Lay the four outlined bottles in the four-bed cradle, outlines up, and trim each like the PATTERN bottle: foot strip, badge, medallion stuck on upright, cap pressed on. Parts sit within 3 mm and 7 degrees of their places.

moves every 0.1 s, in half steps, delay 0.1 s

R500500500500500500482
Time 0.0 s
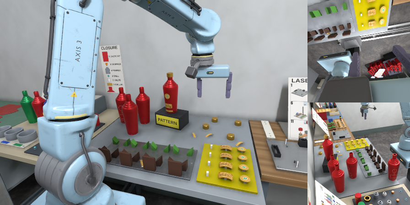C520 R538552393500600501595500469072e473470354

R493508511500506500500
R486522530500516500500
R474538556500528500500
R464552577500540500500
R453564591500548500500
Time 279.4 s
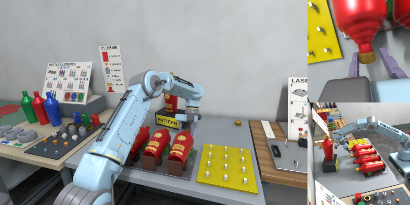C520 R537618444484589457406500534044e493544410

R507472500503500498500
R510456505510502496500
R535454521529504489500
R566464536549508481500
R589476547560510476500e530470457
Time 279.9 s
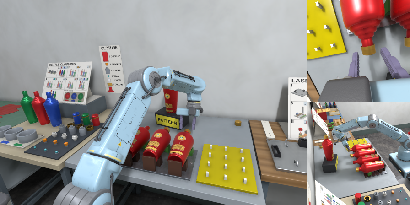C520 R543609447489595472407500537047e494538405

R606488558563512472500e540486463
R619496564563512469500
R623498566563510469500
R625496565562510467500
R626496564563510465500
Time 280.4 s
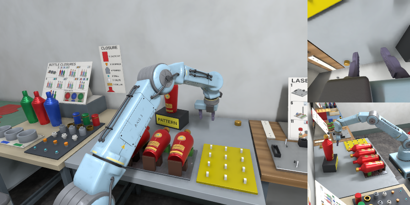C520 R573606464515595528412500547047e507539397

R626494564563510465500
R625496563560510464500
R616502556554510466500
R604514548544508469500
R587540537531506478500
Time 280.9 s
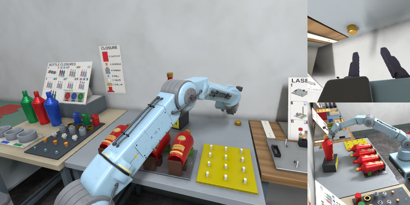C520 R603605479542563565416500554047e522552394

R567564526519504488500
R540566517510502494500
R520554509
R507528503
R501512502
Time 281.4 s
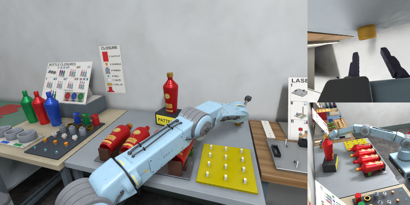C520 R618619486551547572418500558047e533579395

hold
hold
R497516499493500504500
R492530498488500508500
R493534500492500505500
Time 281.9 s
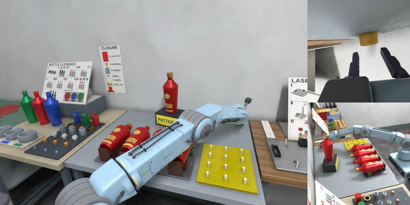C520 R618621485550549571418500557047e532580396

R497528499
R497522502498500501500
R493512504498500501460
R493504504500500500460
R498502501500500500460
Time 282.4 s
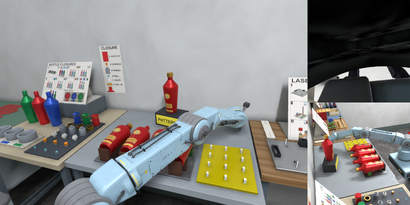C520 R616628486549553569418500557043e531583398

R500500500500500500463
R501500502
hold
R500496500
R496476498
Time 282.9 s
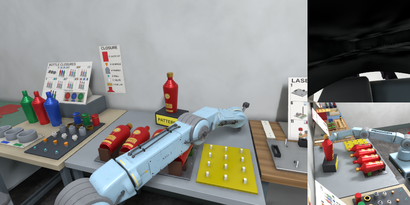C520 R616628486549553569418500557034e531583398

R493454493498500501500
R476438477489500505500
R458440460479500508500
R438434447473500513500
R421436436465500515500e429372493
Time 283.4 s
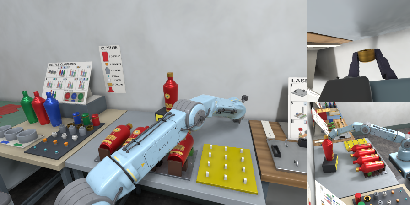C520 R609614480546562564418503557034e524559397

R399442438460502516500e411382502
R384458448459502517500
R373478465458502515500
R369490472459502514500
R365498482459502514500
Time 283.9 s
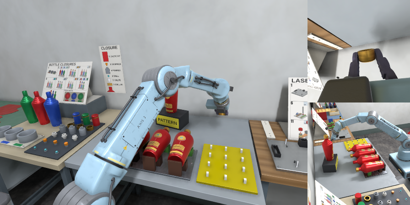C520 R580603467536586537417512554034e498534400

R364500484459502514500
R364500484460502511500
R366500483460502511500
R363498485460502511500e423490513
R365498486460502511500
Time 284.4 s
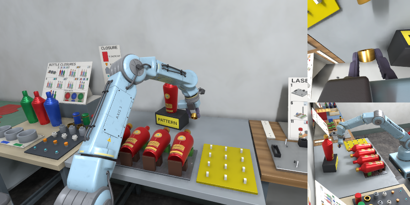C520 R546603463527596507416520550034e477529405

R362500488460500511500
R364500494459500510500
R366500509458502508500
R372500527460502509500
R387500539463502509500
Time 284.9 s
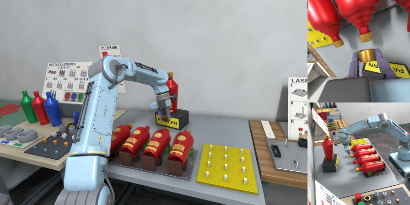C520 R510602461518594471413529541034e459531409

R406500546468502506500
R428508543474500504500
R455522526485500502500
R480526513494500502500
R493516504
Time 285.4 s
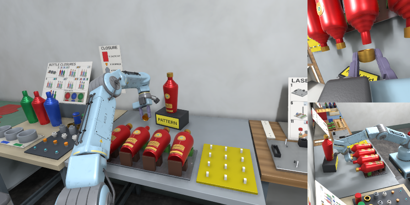C520 R487605470513584448412534533034e453549422

R498504501498500501500
hold
hold
R506514498
R511528495
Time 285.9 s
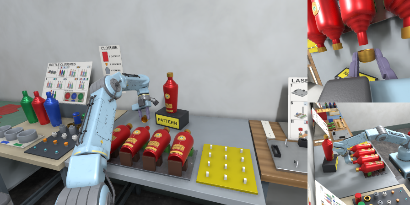C520 R486606471513584447412534532034e453550422

R513534494502500499500
R513532494
R511530495
R510528494
R504516488498500501500
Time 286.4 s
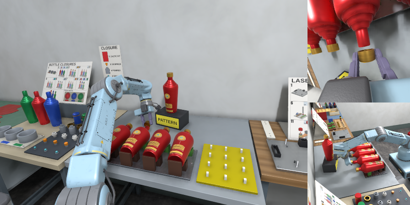C520 R490615469513584447412534533034e454551423

R498506485
R494500483494502502500
R494500483492504503500e506496498
R494502483492504503500
R493502481492502503500
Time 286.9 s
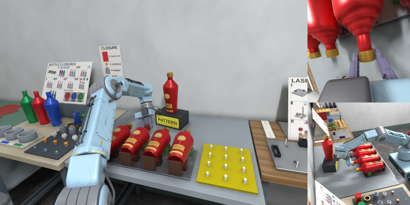C520 R489616465511582444412534533034e454550422

R492502479
R490502478
R492502484
hold
R497502492
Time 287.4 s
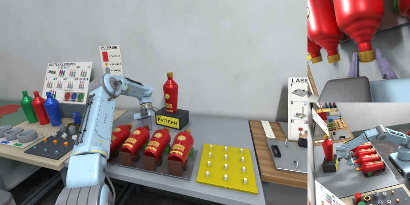C520 R488616462510581442412534533034e452547421

R500504500
R502502506
R503502512
hold
R501500502498502501500
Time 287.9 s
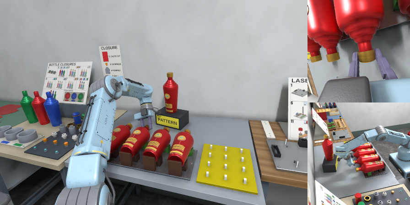C520 R489616464510580441412534532034e453550422

hold
hold
R497500495
R495500489
hold
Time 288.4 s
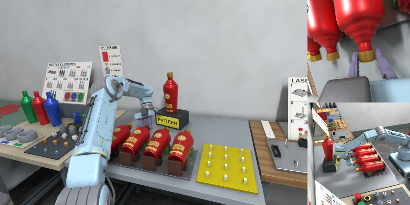C520 R489616464509580441412534533034e454550422

R497502495498500501510
hold
hold
hold
hold
hold
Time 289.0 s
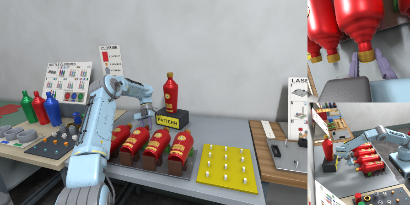C520 R488616462509580441412534533037e453549422

hold
hold
R498500501
R500496500
R500488500
R494470499503500501500
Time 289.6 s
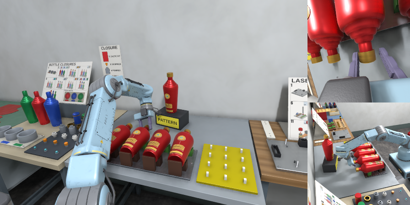C520 R488615462509580441412534532044e453548422

R487454494507498500500
R481444474519496504500e463430453
R477440456533494507500e441404426
R471428469543494508500e450402413
R466422503548494508500
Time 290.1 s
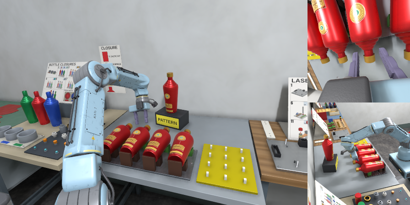C520 R483599456507592461409522536044e443529406

R460418530546492509500
R457414544547492510500
R464430544537494510500
R474450531525496506500
R484474520514498503500
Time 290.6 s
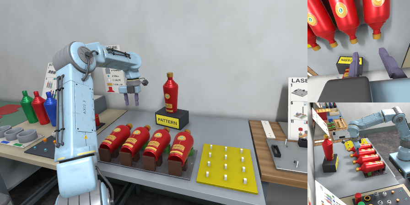C520 R474581464501600496406502535044e442517393

hold
hold
hold
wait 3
R502502499
hold
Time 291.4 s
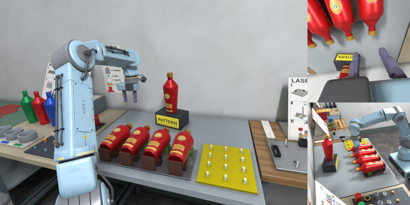C520 R472579466500600500406500535044e442516391

hold
hold
hold
hold
hold
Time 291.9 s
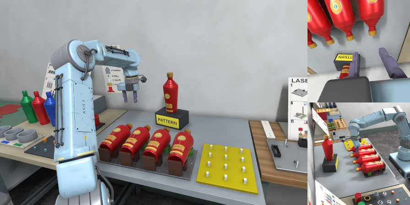C520 R472579466500600500406500535044e442516391

hold
hold
hold
hold
hold
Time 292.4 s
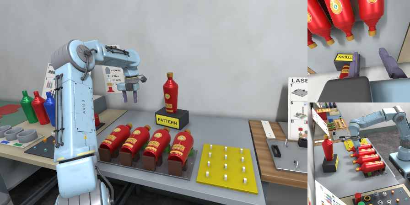C520 R472579466500600500406500535044e442516391

done
